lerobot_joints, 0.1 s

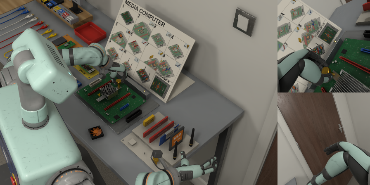R joints 1 14 -12 143 11 -72 111, 439 -177 257, 72 60 -34, 67 -74 11, 81, tips 13 -10 103, 18 89 104, 3 90 105. L joints 8 60 -11 103 65 -65 38, 457 411 64, -1 1 -100, -100 5 1, 16, tips 14 -24 104, 18 -53 105, 3 -53 105. Torso joints 290. Base. Camera -85 -733 1306, 34 61 -72, 88 -48 1
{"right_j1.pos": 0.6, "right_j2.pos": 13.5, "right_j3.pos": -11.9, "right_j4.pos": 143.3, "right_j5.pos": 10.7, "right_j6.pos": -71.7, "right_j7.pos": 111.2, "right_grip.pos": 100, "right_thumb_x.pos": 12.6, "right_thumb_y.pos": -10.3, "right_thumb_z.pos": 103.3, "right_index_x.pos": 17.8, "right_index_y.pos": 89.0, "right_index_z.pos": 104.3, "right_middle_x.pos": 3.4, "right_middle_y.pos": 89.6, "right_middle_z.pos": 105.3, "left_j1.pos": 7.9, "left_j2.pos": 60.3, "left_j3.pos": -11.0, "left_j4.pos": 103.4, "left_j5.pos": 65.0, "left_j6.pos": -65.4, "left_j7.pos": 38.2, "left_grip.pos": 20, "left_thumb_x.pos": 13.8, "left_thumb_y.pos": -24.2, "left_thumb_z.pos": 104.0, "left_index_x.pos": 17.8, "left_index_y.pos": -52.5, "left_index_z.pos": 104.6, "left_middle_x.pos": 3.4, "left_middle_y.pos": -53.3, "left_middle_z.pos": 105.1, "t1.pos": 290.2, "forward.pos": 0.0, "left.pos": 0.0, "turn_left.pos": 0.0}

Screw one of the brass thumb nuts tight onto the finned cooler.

{"right_j1.pos": 0.9, "right_j2.pos": 13.4, "right_j3.pos": -11.9, "right_j4.pos": 143.3, "right_j5.pos": 10.9, "right_j6.pos": -72.1, "right_j7.pos": 111.2, "right_grip.pos": 100, "right_thumb_x.pos": 12.6, "right_thumb_y.pos": -10.3, "right_thumb_z.pos": 103.3, "right_index_x.pos": 17.8, "right_index_y.pos": 89.0, "right_index_z.pos": 104.3, "right_middle_x.pos": 3.4, "right_middle_y.pos": 89.6, "right_middle_z.pos": 105.3, "left_j1.pos": 11.3, "left_j2.pos": 63.8, "left_j3.pos": -12.7, "left_j4.pos": 93.0, "left_j5.pos": 95.0, "left_j6.pos": -60.7, "left_j7.pos": -9.1, "left_grip.pos": 2, "left_thumb_x.pos": 12.8, "left_thumb_y.pos": -34.0, "left_thumb_z.pos": 101.2, "left_index_x.pos": 17.3, "left_index_y.pos": -46.3, "left_index_z.pos": 102.7, "left_middle_x.pos": 3.4, "left_middle_y.pos": -49.6, "left_middle_z.pos": 103.8, "t1.pos": 289.1, "forward.pos": 0.0, "left.pos": 0.0, "turn_left.pos": 0.0}
